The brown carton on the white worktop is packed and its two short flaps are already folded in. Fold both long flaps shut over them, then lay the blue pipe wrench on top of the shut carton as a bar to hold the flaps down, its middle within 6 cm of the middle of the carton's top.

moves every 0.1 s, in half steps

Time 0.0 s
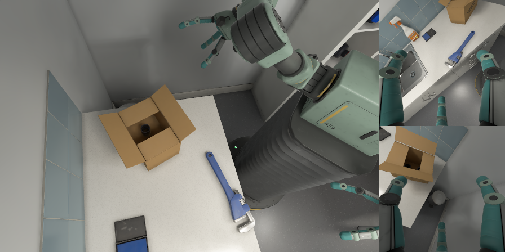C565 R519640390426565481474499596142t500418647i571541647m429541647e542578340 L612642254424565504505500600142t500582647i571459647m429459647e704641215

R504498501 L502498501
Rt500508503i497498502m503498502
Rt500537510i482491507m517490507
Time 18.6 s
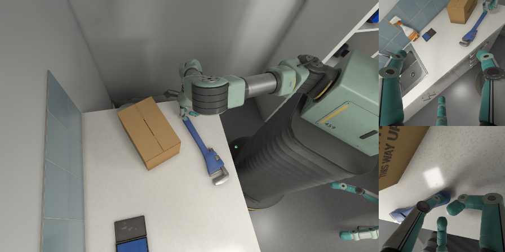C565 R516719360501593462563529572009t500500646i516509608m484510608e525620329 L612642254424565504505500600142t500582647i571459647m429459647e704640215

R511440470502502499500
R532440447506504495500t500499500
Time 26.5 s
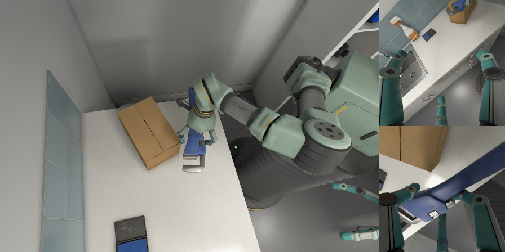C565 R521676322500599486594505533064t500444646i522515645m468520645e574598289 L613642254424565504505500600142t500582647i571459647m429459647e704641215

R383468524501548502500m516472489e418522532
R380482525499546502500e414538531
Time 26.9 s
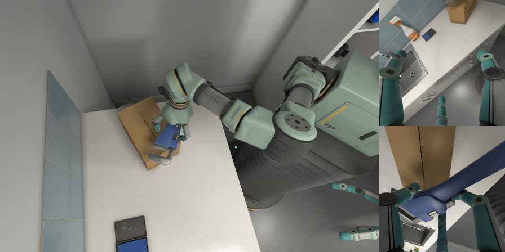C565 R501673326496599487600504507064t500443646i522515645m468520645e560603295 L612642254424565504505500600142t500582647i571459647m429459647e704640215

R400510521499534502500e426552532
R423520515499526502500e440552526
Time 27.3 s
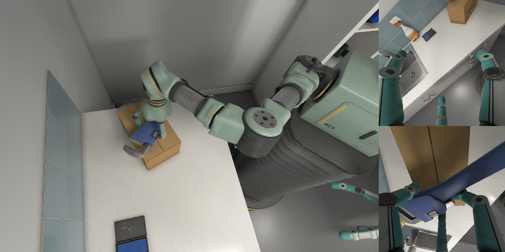C565 R485677329495599488599504490065t500443646i522515645m468519645e548611300 L612642255424565504505500600142t500582647i571459647m429459647e704640215

hold
R502494501499500504500
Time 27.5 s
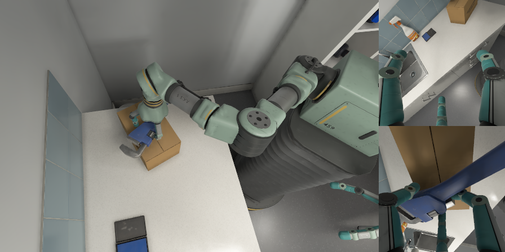C565 R483678329494599488599504488065t500443646i522515645m468519645e547612301 L612642254424565504505500600142t500582647i571459647m429459647e704640215

hold
hold
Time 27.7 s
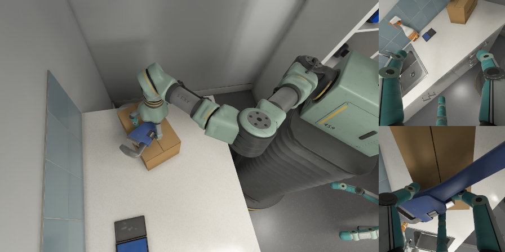C565 R483678329494599488599505488065t500443646i522515645m468519645e547612300 L612642254424565504505500600142t500582647i571459647m429459647e704640215

hold
R503508503
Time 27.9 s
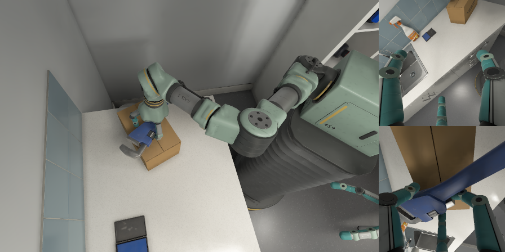C565 R483678329493599487599505488065t500443646i522515645m468519645e547612300 L612642254424565504505500600142t500582647i571459647m429459647e704640215

R503522503
R504528501
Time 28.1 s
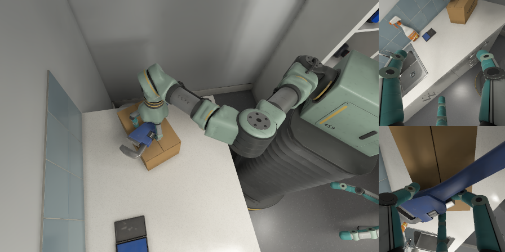C565 R483679329493599487599505488065t500443646i522515645m468519645e547614300 L612642254424565504505500600142t500582647i571459647m429459647e704640215

R504524501
R504516501
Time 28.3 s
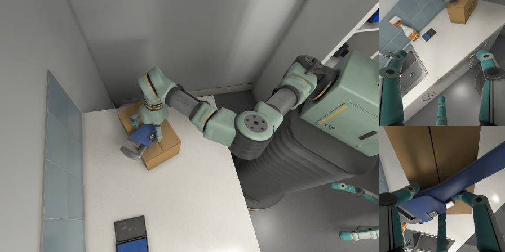C565 R483683329493599488599505488065t500443646i522515645m468519645e547616300 L612642254424565504505500600142t500582647i571459647m429459647e704640215

R506512502
hold
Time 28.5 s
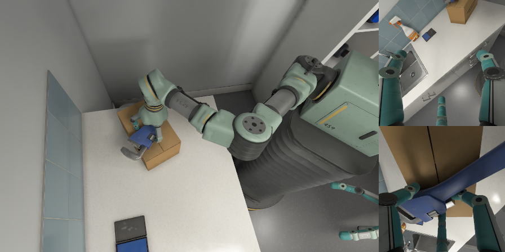C565 R483685329493599487599505488065t500443646i522515645m468519645e546617300 L612642254424565504505500600142t500582647i571459647m429459647e704640215

hold
R504492501
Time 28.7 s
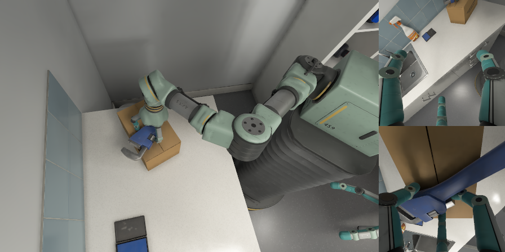C565 R483686329493599487599505488065t500443646i522515645m468519645e546618300 L612642254424565504505500600142t500582647i571459647m429459647e704640215

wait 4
R506492500
hold
hold
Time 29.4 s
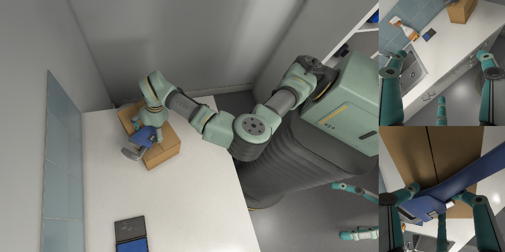C565 R483686329493599488599505488065t500443646i522515645m468519645e546618299 L612642254424565504505500600142t500582647i571459647m429459647e704640215

hold
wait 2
R506494502
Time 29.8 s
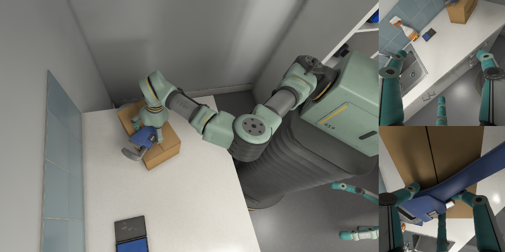C565 R484686329493599488599505488065t500443646i522515645m468519645e547618299 L612642254424565504505500600142t500582647i571459647m429459647e704640215

R506498502
R504500501
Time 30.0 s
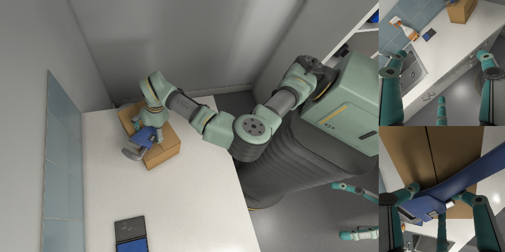C565 R484686329493599488599506488065t500443646i522515645m467519645e547618299 L612642254424565504505500600142t500582647i571459647m429459647e704640215

R504500501
R504490501
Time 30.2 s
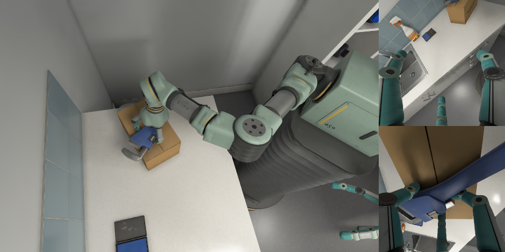C565 R484686329493599488599506488064t500443646i521514645m467519645e547618299 L613642254424565504505500600142t500582647i571459647m429459647e704640215

hold
hold
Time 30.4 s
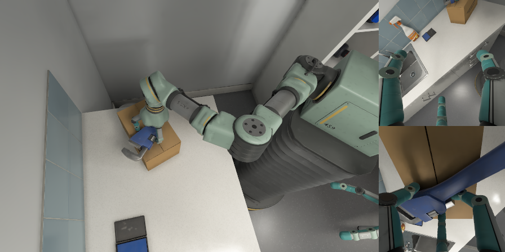C565 R484686329493599488599506488065t500443646i521514645m467519645e547618299 L612642254424565504505500600142t500582647i571459647m429459647e704640215

hold
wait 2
R504496501t500529496i487480491m513482494
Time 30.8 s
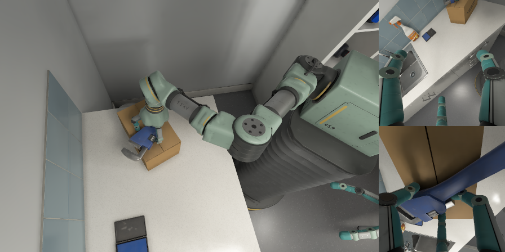C565 R484686329493599488599505488065t500443646i521514645m467519645e547618299 L612642254424565504505500600142t500582647i571459647m429459647e704640215

Rt500507500i497495498m503495499
Rt500499500i501500500m499500500
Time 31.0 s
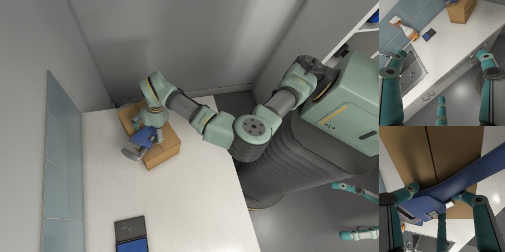C565 R484686329493599488599506488066t500442646i522515645m467519646e547618299 L612642254424565504505500600142t500582647i571459647m429459647e704640215

Rt500498500i502501500m498501500
Rt500498500i503501500m497501500
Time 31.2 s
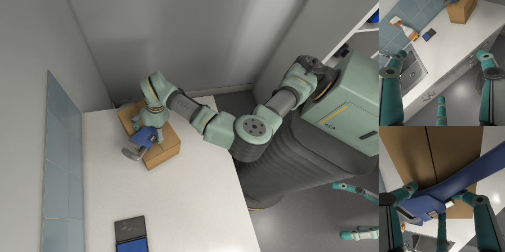C565 R484686329493599488599506488070t500439646i523516646m466520646e547618299 L613642254424565504505500600142t500582647i571459647m429459647e704640215

Rt500497500i507503500m494503500
Rt500487500i525512500m482510500
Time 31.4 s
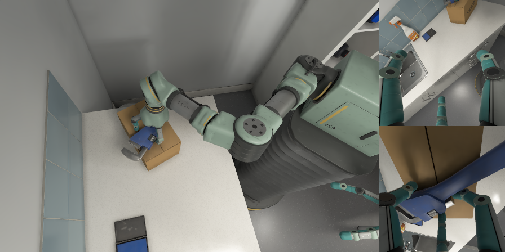C565 R484686329493599488599506488077t500437646i527518646m462522646e547618299 L612642254424565504505500600142t500582647i571459647m429459647e704640215

Rt500481500i542521498m477513501
Rt500486500i533517499m480511500
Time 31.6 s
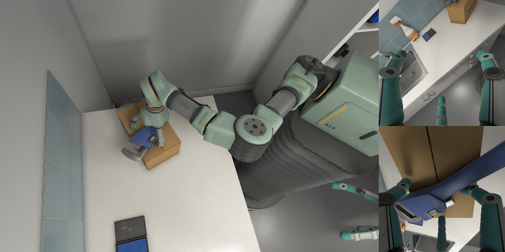C565 R484686329493599488599506488103t500426646i541524646m451529647e547618299 L613642254424565504505500600142t500582647i571459647m429459647e704640215

Rt500497500i528515498m489506500
Rt500504501i519511497
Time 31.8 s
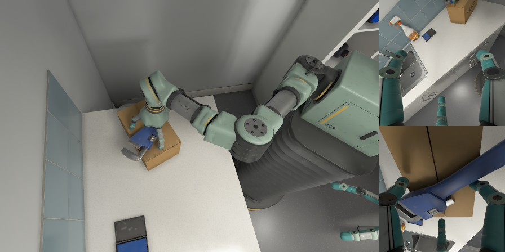C565 R484685328493599488599506489129t500422646i561535646m440534647e547618299 L613642254424565504505500600142t500582647i571459647m429459647e704640215

Rt500506500i514508497
Rt500506500
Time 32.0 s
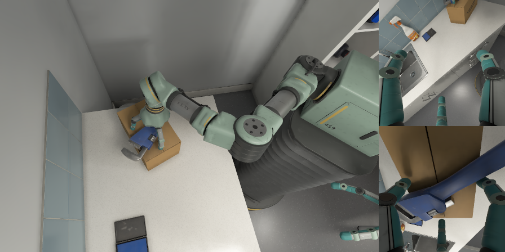C565 R484686329493599488599506488134t500426647i571540644m440535647e547618299 L613642254424565504505500600142t500582647i571459647m429459647e704641215

R501498502t500505500i495497502
Ri490495503
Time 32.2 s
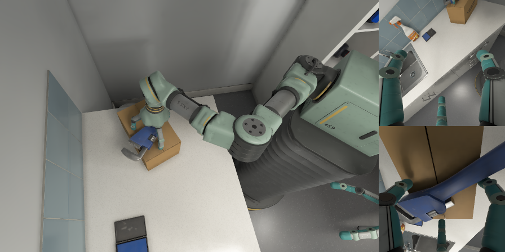C565 R484686329493599488599506488132t500429647i571541644m440535647e547618299 L612642254424565504505500600142t500582647i571459647m429459647e704640215

Ri490495503
Ri490494502
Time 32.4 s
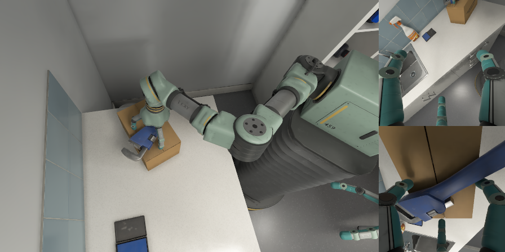C565 R484686329493599488599506488128t500430647i567539645m440535647e547618299 L613642254424565504505500600142t500582647i571459647m429459647e704640215

R502496501i490494502
R500496500i491494502
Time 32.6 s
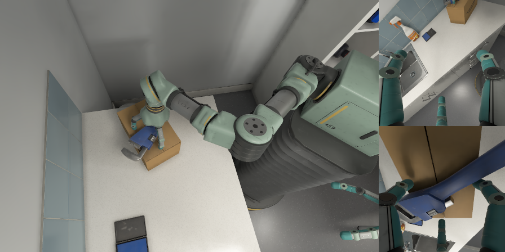C565 R484686329493599488599505488125t500430647i563536646m440535647e547618299 L613642254424565504505500600142t500582647i571459647m429459647e704640215

Ri492495502
R500492500
R502476501i492495502
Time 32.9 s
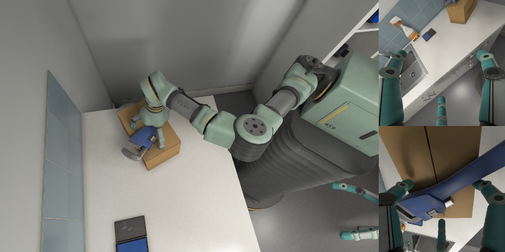C565 R484686329493599488599505488125t500430647i562536646m440535647e547618299 L613642254424565504505500600142t500582647i571459647m429459647e704641215

R502458501
R508438502499500502500i496497501
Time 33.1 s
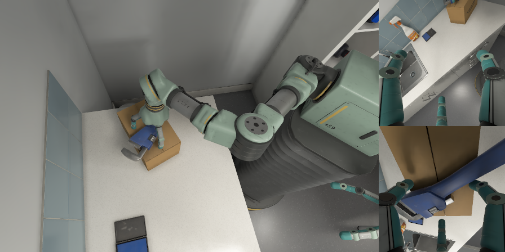C565 R484683329493599488599506488120t500430647i557533647m440535647e547616299 L612642254424565504505500600142t500582647i571459647m429459647e704641215

R521428506500500508500i503502500
R542420512499502516500i505503499
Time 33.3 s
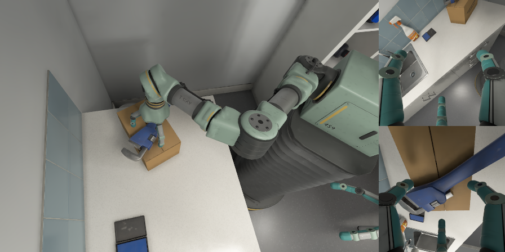C565 R484679329493599488599506488120t500430647i556532647m440535647e549612299 L612642254424565504505500600142t500582647i571459647m429459647e704640215

R563420521500502527500
R577424523499502533500
